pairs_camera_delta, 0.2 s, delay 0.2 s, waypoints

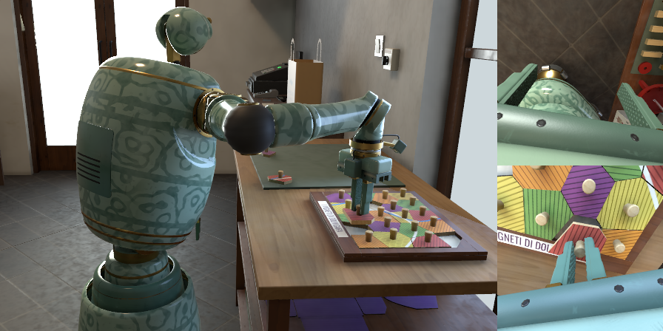R 245 91 1021, -2 96 28, 55 24 -80, 14. L -254 267 1764, -2 96 27, 100 4 -8, 110. Base. Camera 1243, 2 -96 -28

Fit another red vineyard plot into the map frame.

R: position x=+1 y=+4 z=+2 grip=-14 | L: position x=+0 y=+0 z=+0 rotation rx=+0.1 ry=+0.0 rz=-0.1 | base forward=+0 left=+0 turn_left=+0.0
